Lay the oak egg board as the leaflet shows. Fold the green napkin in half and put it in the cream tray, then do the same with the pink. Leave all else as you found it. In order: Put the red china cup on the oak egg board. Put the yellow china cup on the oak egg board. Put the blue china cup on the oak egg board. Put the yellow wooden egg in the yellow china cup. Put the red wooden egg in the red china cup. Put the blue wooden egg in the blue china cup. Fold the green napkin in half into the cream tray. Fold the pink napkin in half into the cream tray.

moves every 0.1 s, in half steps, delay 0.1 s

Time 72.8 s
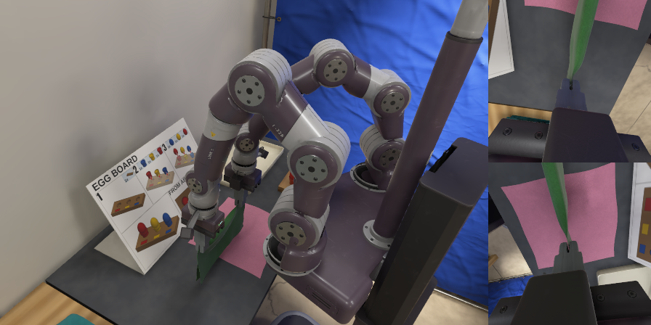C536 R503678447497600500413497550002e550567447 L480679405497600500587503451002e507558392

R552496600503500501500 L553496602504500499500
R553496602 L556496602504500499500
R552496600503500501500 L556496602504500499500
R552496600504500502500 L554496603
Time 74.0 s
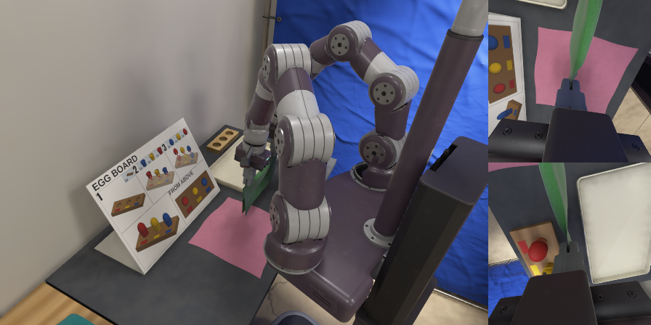C536 R531676508493600502413493549002e566566475 L508677466493600502587507451002e521565422

R511498610504500502500e501528559 L512496609504500502500e505524537
R491498609509500511500 L492498608508500512500e506546553
R472500607516500521500 L471498605514500522500e508548548
R454498600518500527500 L455498599518500527500e503546544
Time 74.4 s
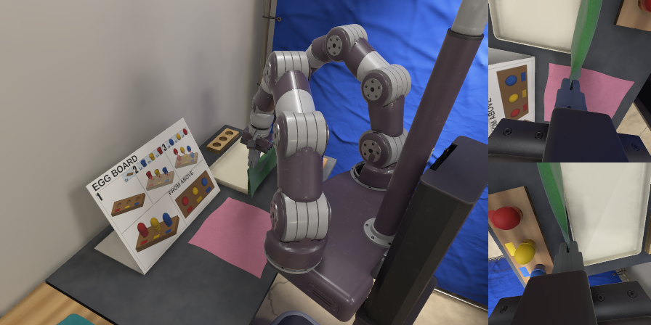C536 R533676534488599506414486549002e568573489 L510677492488599505586513451002e523576437

R441496592518500527500 L441496592518498527500
R429496585518498527500 L430496582518498527500
R421500581518498527500 L422498578518498527500
R421500576517500525500 L424496577517500525500
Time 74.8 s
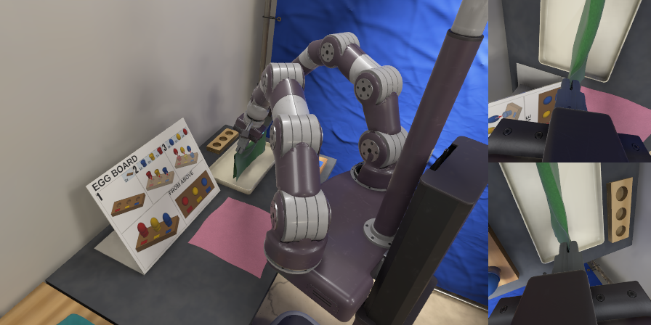C536 R521676551471595514417468546002e566579495 L499677509471595514583532454002e522583443

R426498573515500523500 L428496572514500524500
R440496559513500520500 L441496556512500521500
R457496540511500517500 L457498540511500517500
R477496520 L477498520
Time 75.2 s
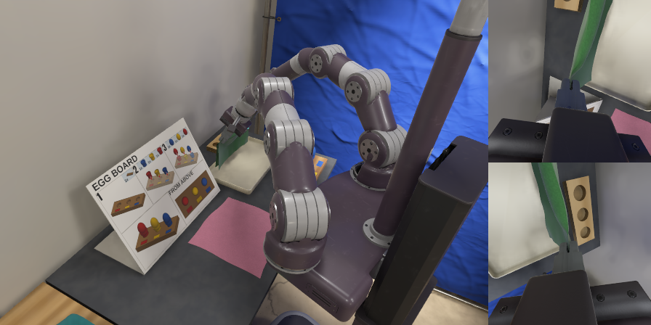C536 R506676566457587522423451542002e562590502 L483677524457588522577548458002e518595449

R492496506 L492496506
hold
hold
R499498498501500502500 L501498497501500502500
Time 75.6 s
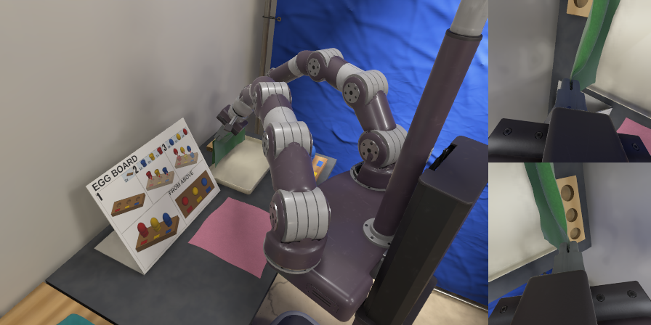C536 R503676569453585524425447541002e561592503 L480677527454585524575552459002e518597450

hold
L501498497
hold
hold
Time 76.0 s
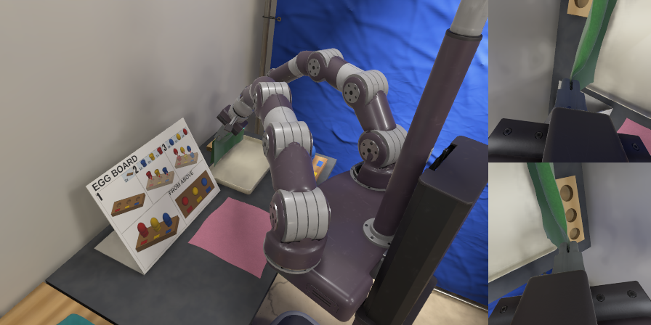C536 R503676569453585525426447540002e561593503 L480677527453585524574553459002e518597450

hold
hold
hold
hold
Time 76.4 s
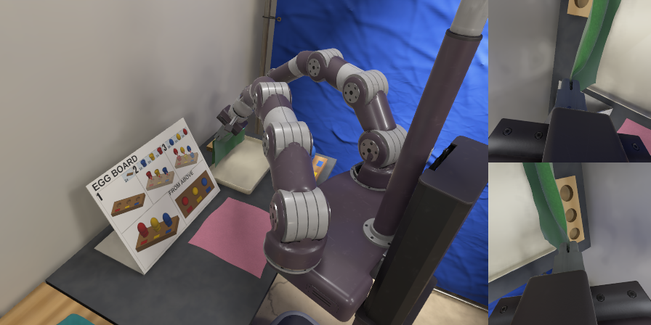C536 R503676569453585525426447540002e561593503 L480677527453585525574553459002e518597450

hold
hold
hold
hold
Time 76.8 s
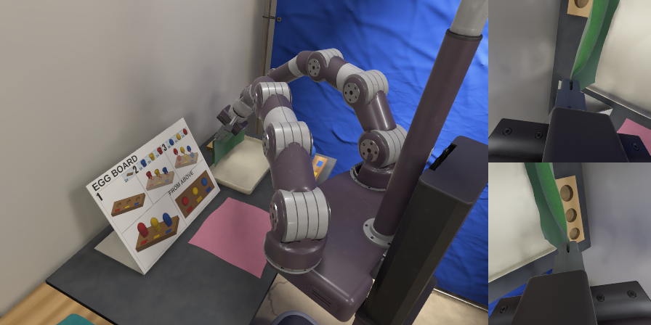C536 R503676569453585525426447540002e561593503 L480677527453585525574553459002e518597450

hold
hold
hold
hold
R501518494499500498500 L501520494499498498500
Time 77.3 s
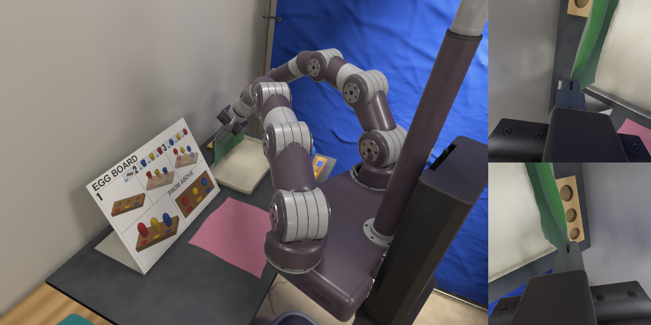C536 R503676569453585525426447540002e561593503 L480677527453585525574553459002e518597450

R503540493497498495500 L504542492499498496500
R509556489497498492500 L511556488497498492500
R519560482496500491500 L521560484495500489500
R532554476494500487500 L533556478494500487500
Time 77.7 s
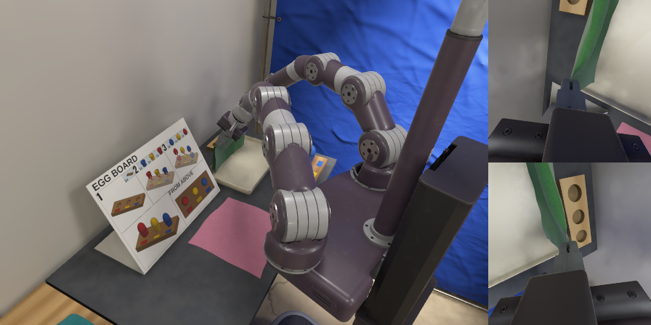C536 R504685568456587522423451541002e560598505 L482686525456587522577549459002e518603452

R540548474493500486500 L542550472494500487500
R546548472493500486500 L546548472493500486500
R544546473493500486500 L546546475493500486500
R542542472493500486500 L543544474493500486500
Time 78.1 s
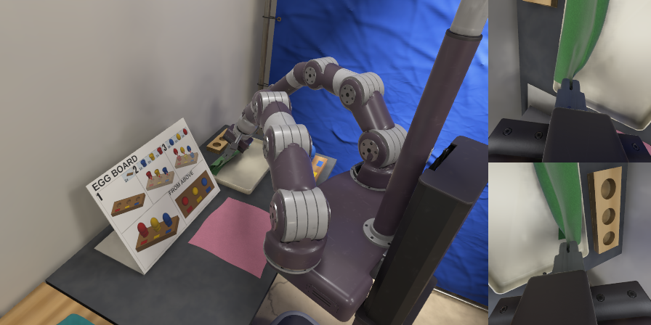C536 R512695564464591518419459543002e560600505 L490696521464591518581541458002e519605452

R542540472491500487500 L543542474493502486500
R538532475492500488500 L539534476494502487500
R535526477496500491500 L536526479493500490500
R533520478496500491500 L533520478494500492500
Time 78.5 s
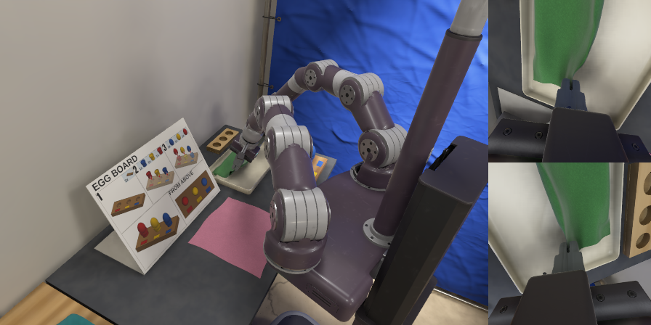C536 R520704559473595513416470545002e561602506 L499705517473595514584531455002e521608453

R533518478494500492500 L532518479496500491500
R532518479494500492500 L532518479496500491500
R528516481497500492500 L529516483497500492500
R518508488 L518510488497500495500
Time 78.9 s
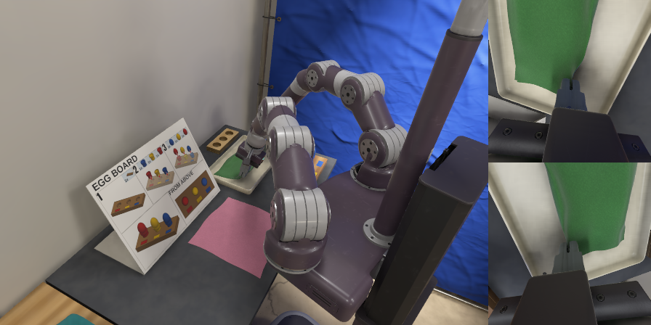C536 R527709555479597510414476546002e563603507 L506710513479597511586524455002e523609453

R506500494499500498500
hold
R499498498
hold
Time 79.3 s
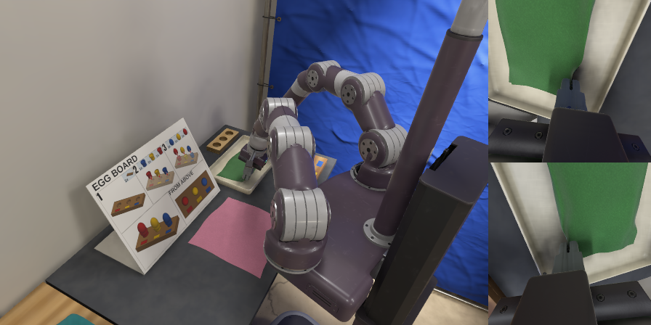C536 R530710554481598509414479546002e563603507 L508711512481598509586521454002e524609453

hold
R499496496
R498496494
hold
hold
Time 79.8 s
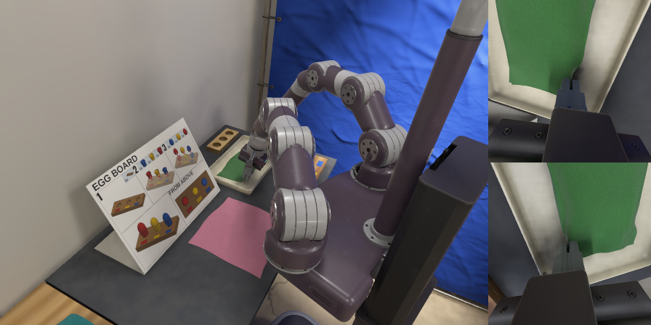C536 R530710554481598509414479546002e563603507 L508711512481598509586521454002e524609453

hold
R501498497500500500520 L501498497502500499520
hold
hold
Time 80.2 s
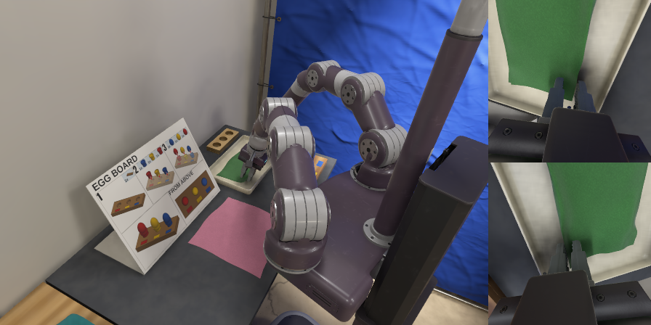C536 R530710554481598509414479546022e563603507 L508711512481598510587521454022e523609453

hold
R504488495 L506490494
R513474491 L515476490
R520456487 L522458486
R523442485 L523442485
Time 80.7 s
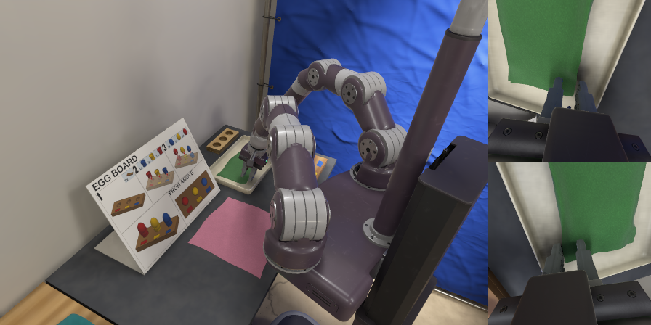C536 R531708553481598509414479546022e564600506 L510709511481598510586521454022e524607453

R519434478 L519434478
R513436465498500497500 L512436463499500498500
R501452444497500492506 L499452441497500495506
R486474418495500489500 L484474417493500490500
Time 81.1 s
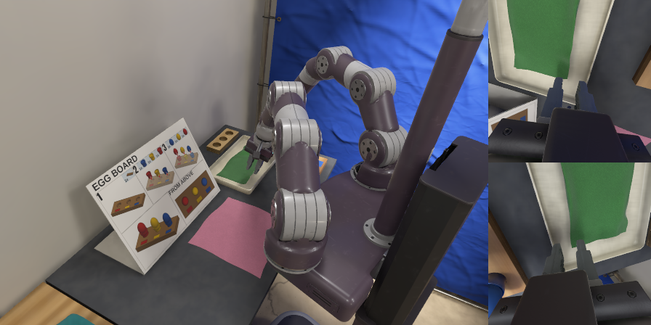C536 R535694548482598509414479546022e567586499 L514696505482598510586521454022e526590446

R477490400492500488505 L470492400492502488507
R472496392492500488500 L466500391492502488500
R472498392492500488505 L468502389492500488505
R473500391492502488500 L468502387492500488500
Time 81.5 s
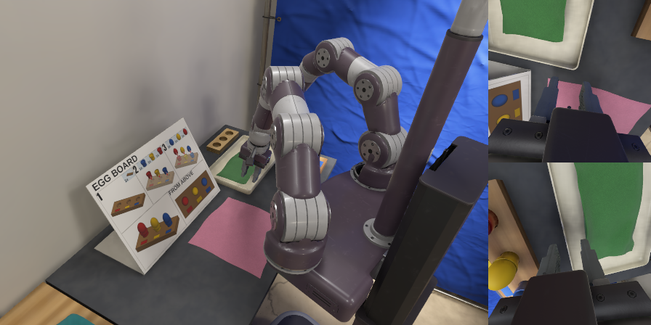C536 R531692530489599506413487547033e563581491 L509694488489599507587513453034e521582440

R473502391493502490500 L467504388493502490500
R470504390494500492500 L467506388493500493500
R472506392496500493500 L468508389494500494500
R473508391497500495500 L467510388
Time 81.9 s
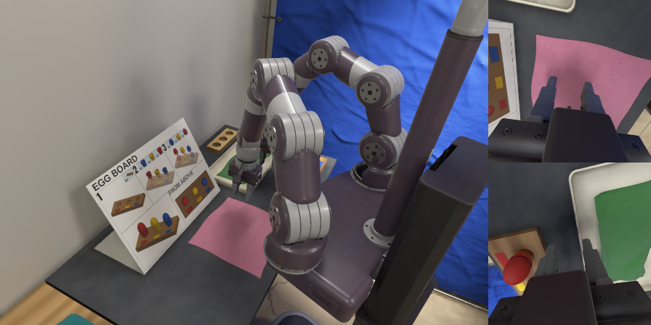C536 R526693507496600503413495548038e556577481 L503695464496600503588505452039e514575431

R472508392 L468512389
R472510392496498498500 L469512388497498499500
R474514395 L470514393496498498500
R475520404 L470520400
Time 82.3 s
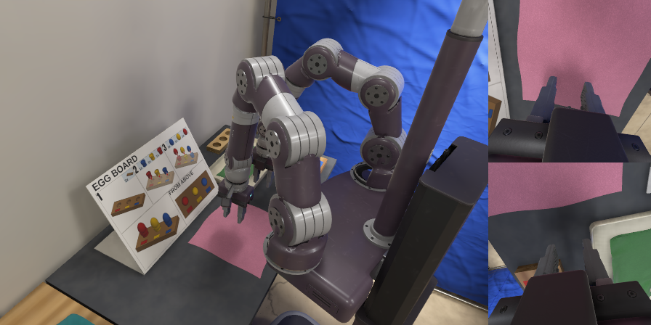C536 R520695485499600502412499548038e550577469 L497697441498600502588502452039e506572423

R482534426497500499500 L478536423e450526485
R489556454 L486556454e454550511
R497566478e458550499 L492562481e466560520
R501562490 L496558493
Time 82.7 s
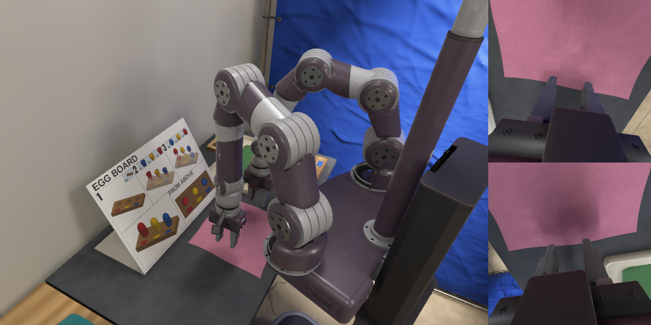C536 R516705469500600501412500548038e540585461 L492707425500600501588500452039e494581421

R502542496 L502542496
L503520498500500500500
R502502499
L502498499
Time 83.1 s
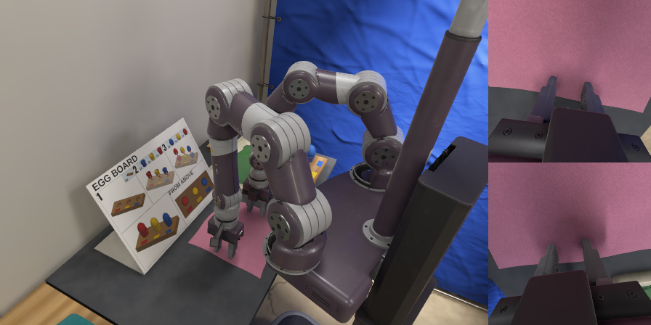C536 R516712468500600500412500548038e538589462 L492714424500600500588500452039e492587424

hold
hold
hold
R503500501 L501498502
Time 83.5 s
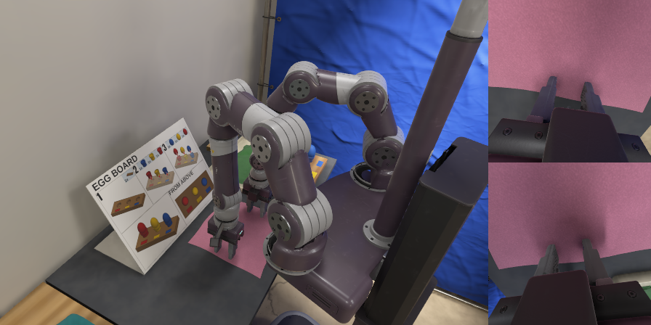C536 R516712468500600500412500548038e538589462 L492714424500600500588500452039e492587424

hold
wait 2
R503500501 L504500499
R504502502500502500500 L508502497500502500500
R505502504 L508504494
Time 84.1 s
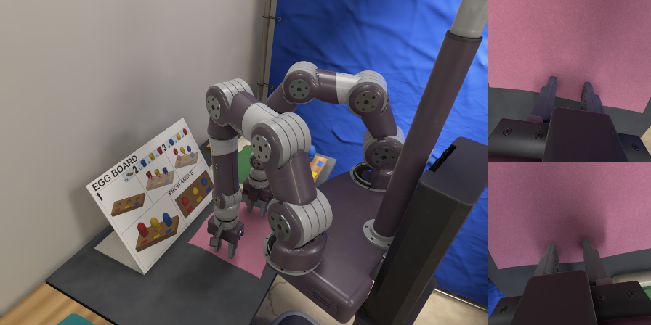C536 R516712468500600500412500548038e538589462 L492714424500600500588500452039e492587424

R504502502
R502504499 L507504496500500500503
R501504497
R501504497500500500490 L505504497500500500490
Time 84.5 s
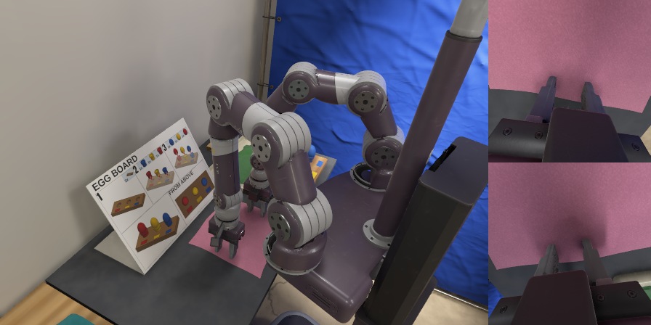C536 R516713469500600500413500549038e537590463 L492714424500600500587500451040e492587424

R499504496500500500490 L506504498499500498490
R499504496499500498490 L501502504500500500490
R501504494499500498490 L499502503500500500490
R502504496500500500490 L503502501501500502490
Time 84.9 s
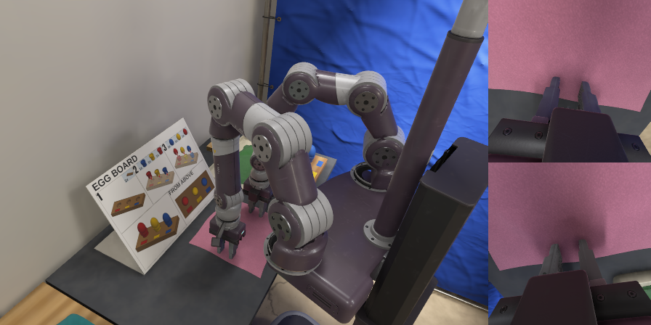C536 R516713469500600501413500549027e537590462 L493714424500600499587500451021e493587425

R502504496500500500490 L503502501503500501490
R502504496499498498491 L503502498502500499494
R503504498499498498495 L502504499500500500495
L502504499500500500495
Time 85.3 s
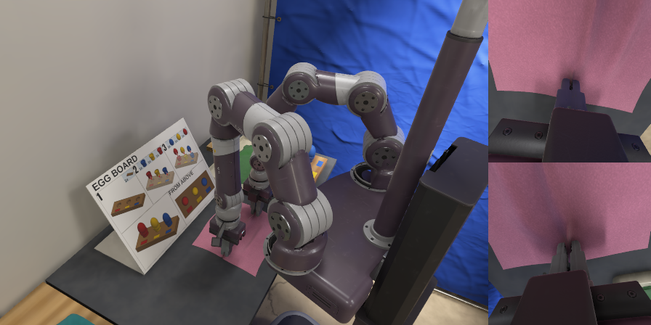C536 R516713469500600501413500549008e537590462 L493714424500600500587500451002e493587425

hold
hold
R503482498 L502480499
R503458498 L502456499
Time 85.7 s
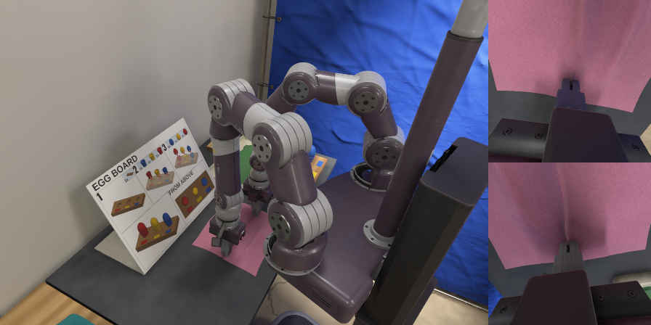C536 R516713469500600501413500549002e537590462 L493714424500600500587500451002e493587425

R502428499 L503430498
R502414499 L503416498
R502408499 L503408498
R501408502 L503406501
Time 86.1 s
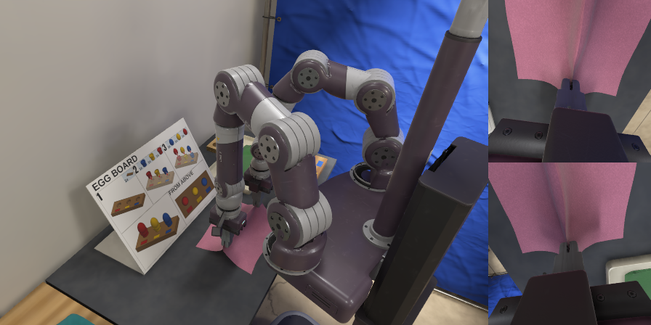C536 R516700468500600501413500549002e543580460 L493702424500600501587501451002e498574418

R504412514500500500500 L506412513
R505420530501500502500 L507420529498500501500
R513438556503500505500e527476501 L513438556502500506500e539462491
R520456581506500508500e544478523 L518456582506500508500
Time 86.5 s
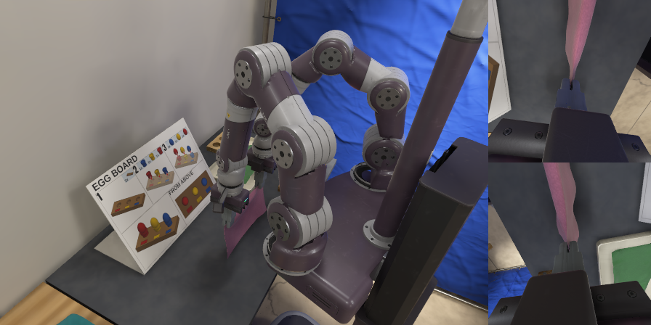C536 R517682471499600501413499549002e554567459 L493683427499600500587501451002e508560407

R523468597506500513500e543486532 L522468598507500510500
R524474602506500513500e535490535 L525472603508500512500
R523474600508500512500 L525474603508500512500
R523476600509500511500 L524474602509500511500
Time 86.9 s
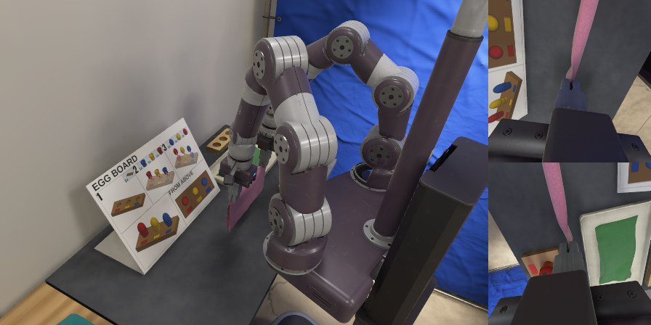C536 R520674490491600504413490548002e562563465 L497675446491600504587510452002e516558411

R521478604509502511500 L521476604509500511500
R518480603509502511500 L517478602509500511500
R511482608510500512500 L509482604509502513500
R501488607510500512500 L501486607510502515500
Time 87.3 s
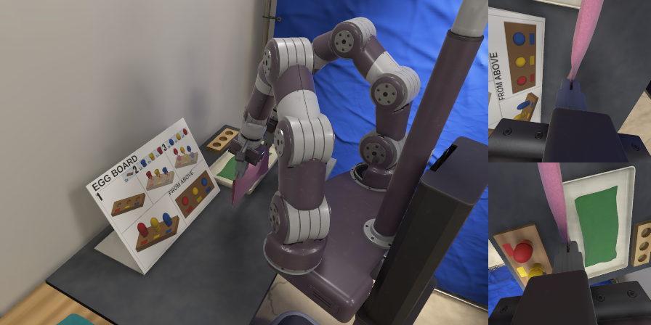C536 R524670512483598509415481548002e567563473 L501671468483598508586519452002e520561419

R491494606510500515500 L490494605510500515500
R482500603510500515500 L479498603510500515500
R472506600511500517500 L471504601511500517500
R464512598511502517500 L462510599512500518500
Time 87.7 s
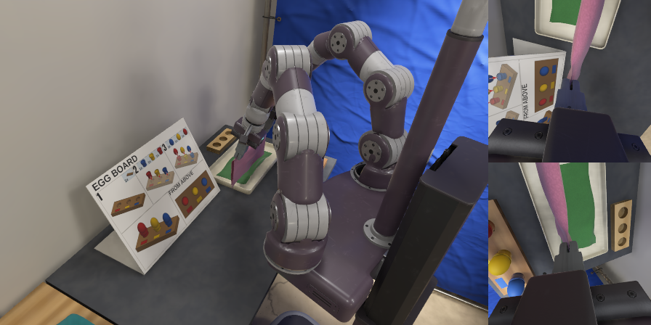C536 R522668534473595514417469547002e568568484 L498670490473595513583530453002e522569430

R457516595513502516500 L454516593512500518500
R451518592513500516500 L447516590512500518500
R450520588511500517500 L448518587511502517500
R453518581511502517500 L452518580510502515500
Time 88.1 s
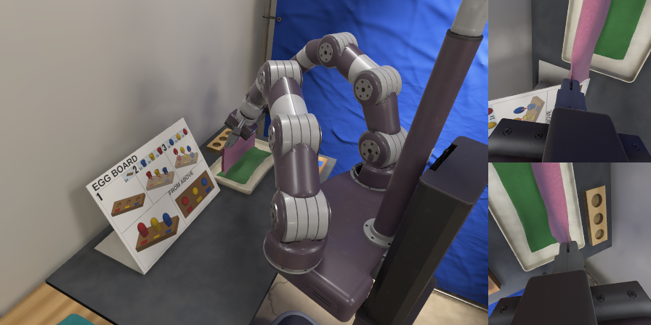C536 R513672554462591520421458544002e564580495 L489673511462590519579543456002e520582442

R462514566509502513500 L461514564510500512500
R472508548507500510500 L470508546509500511500
R485502522 L484502523
R494498506
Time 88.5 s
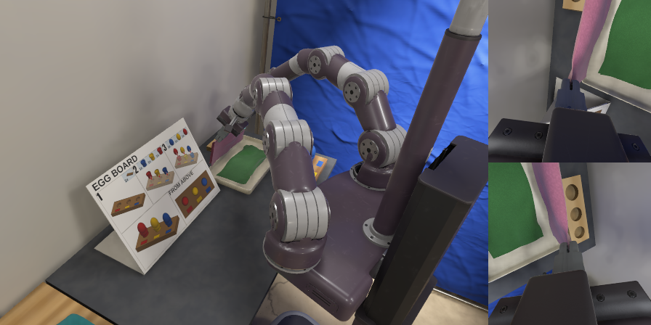C536 R504676568455586523425449542002e561591503 L481677525454586524575551458002e518595449

hold
hold
hold
hold
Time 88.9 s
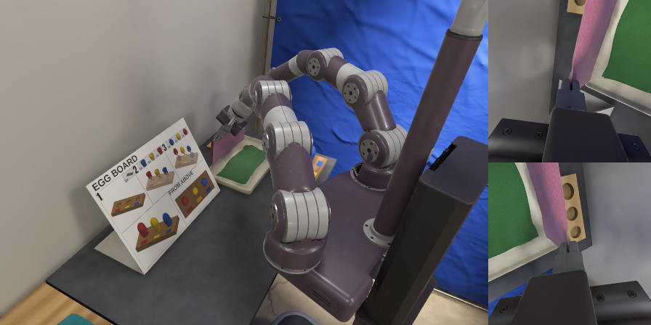C536 R504675569454585524426448542002e561592503 L480677526453585525574553458002e518596450

hold
R499498496 L499498496
hold
hold
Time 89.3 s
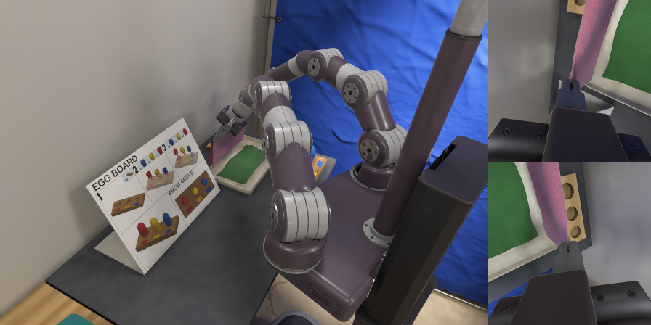C536 R503676569454585524426448542002e561592503 L480677526453585525574553458002e517596450

hold
hold
hold
hold
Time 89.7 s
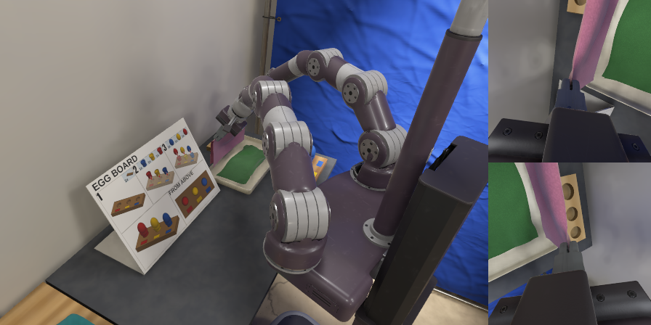C536 R503676569454585524426448542002e561592503 L480677526453585525574553458002e517596450

hold
hold
hold
hold
R501518494 L501520494499500498500
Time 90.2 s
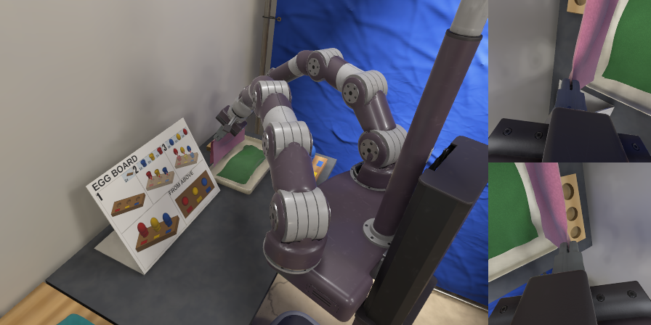C536 R503676569454585524426448542002e561592503 L480677526453585525574553458002e517596450

R503540493499498498500 L506542491498498497500
R511556488497498492500 L516556487496498493500
R522556486495498489500 L525556483496498491500
R533552478494498487500 L535554477495500489500
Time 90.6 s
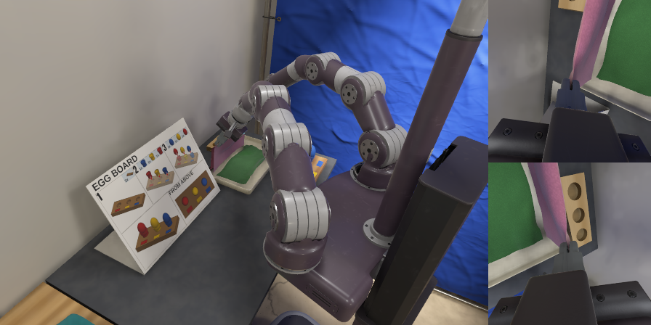C536 R504683569456587523424450542002e560597505 L481684525455587522576550458002e517600451

R542548472494500487500 L543548474493500486500
R543546471493500486500 L544546473492500484500
R543546471493500486500 L544548473492500484500
R543542474493500486500 L543544474493500486500
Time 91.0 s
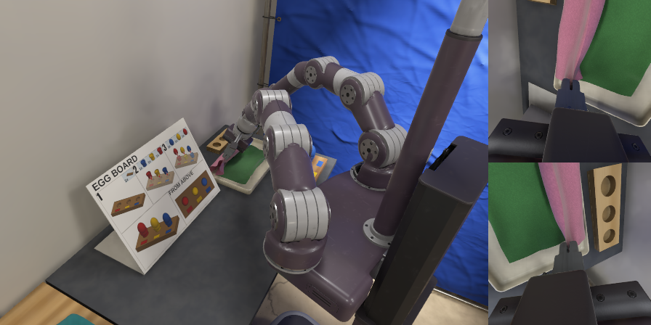C536 R514696564465592518419461544002e561600506 L491697520465592517581539456002e519605452

R541538475491500487500 L541540475494500487500
R537530476492500488500 L537530476495500489500
R535526477496500491500 L535526477495500489500
R533520478496500491500 L533520478496500491500
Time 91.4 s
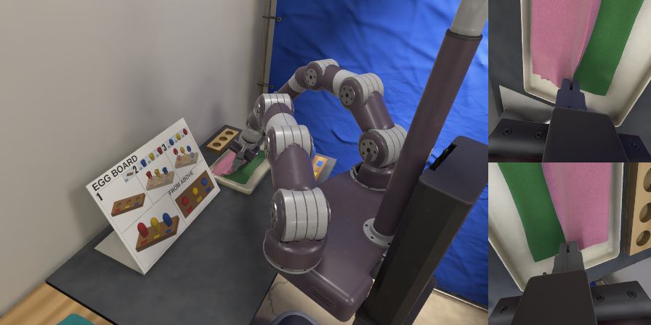C536 R521703560473595513416470546002e562602507 L498704516472595513584531455002e521606453

R533520478496500491500 L533520478496500491500
R532518479494500492500 L533518481494500492500
R528516481496500493500 L529516483494500492500
R518508488 L518510488
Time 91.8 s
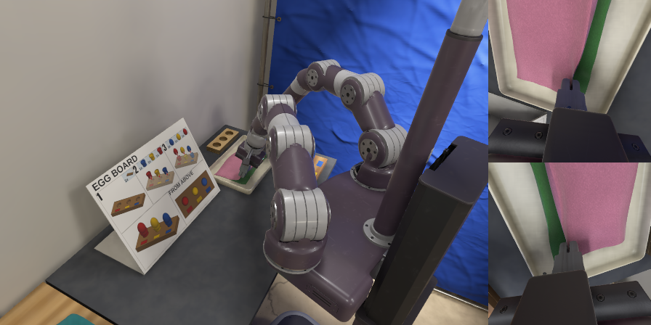C536 R528708556479597510415476546002e563602507 L505709512478597510585524454002e523607453

R506500494501500497500
R501498497
hold
R501498497500500500520 L501498497500500500520
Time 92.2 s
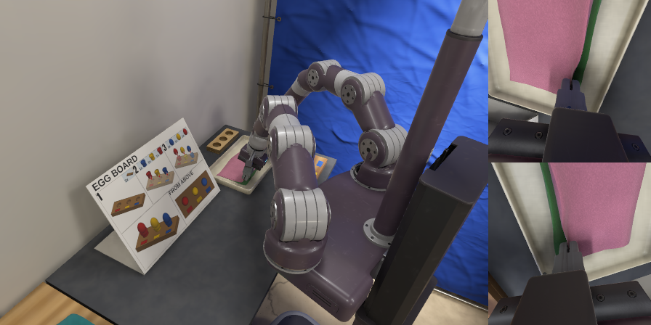C536 R530710555481598510414479546002e563603507 L508711511480598509586521453002e523608453

L501498497
hold
hold
R501494497 L501494497
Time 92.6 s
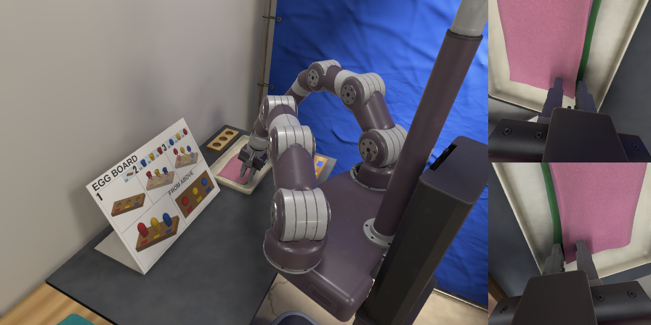C536 R530710555481598510414479546022e563603507 L508711511480598509586521453022e523608453

R507484493 L509484492
R517470489 L518470488
R522452486 L522452486
R523438485500500500508 L521440484500500500509
